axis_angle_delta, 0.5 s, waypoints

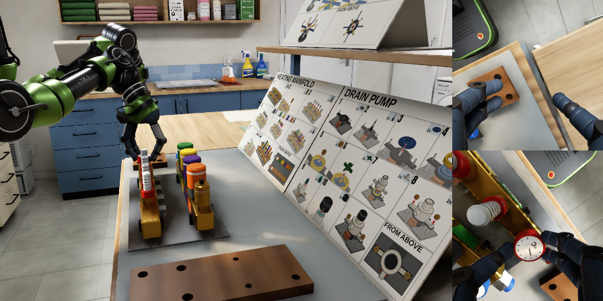R 413 155 96, -2 2 -100, -82 57 3, 29, tips 0 -23 145, 12 24 146, -12 23 146. L 410 431 163, 0 0 -100, 51 86 0, 60, tips 0 39 145, 12 -38 147, -12 -38 147. Base. Camera 404 -755 377, 23 93 -30, 97 -25 -2

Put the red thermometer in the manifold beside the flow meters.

right position: 0.0 0.0 1.2; rotation: -0.98 -0.15 0.10 0.3; gripper: 3.9; thumb: 0.0 -0.5 0.0; index: 0.0 0.5 0.0; middle: 0.0 0.5 0.0
left position: 0.0 -0.1 0.0; gripper: 6.0; thumb: 0.0 0.0 0.0; index: 0.0 0.0 0.0; middle: 0.0 0.0 0.0
base: 0.0 0.0 0.0
